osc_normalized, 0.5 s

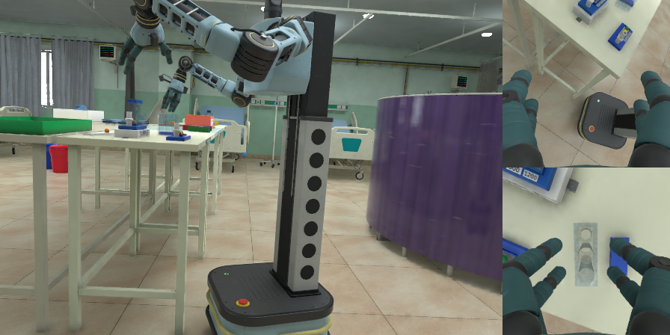R 358 -519 913, 34 4 -94, 13 -99 0, 49, tips 19 -33 131, 19 33 131, -19 33 131, -19 -33 131. L 479 130 1037, -1 -77 -64, -90 -27 33, 112, tips 19 66 131, 19 -66 131, -19 -66 131, -19 66 131. Base. Camera 510 1274 896, -30 -94 -14, -95 30 6

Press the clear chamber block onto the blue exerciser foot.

[0.000, -0.001, -0.303, 0.008, -0.009, 0.001, 0.11, 0.000, 0.000, 0.000, 0.000, 0.000, 0.000, 0.000, 0.000, 0.000, 0.000, 0.000, 0.000, 0.000, 0.000, 0.000, 0.000, 0.000, 0.000, -1.00, 0.000, 0.000, 0.000, 0.000, 0.000, 0.000, 0.000, 0.000, 0.000, 0.000, 0.000, 0.000, 0.000, 0.000, 0.000]
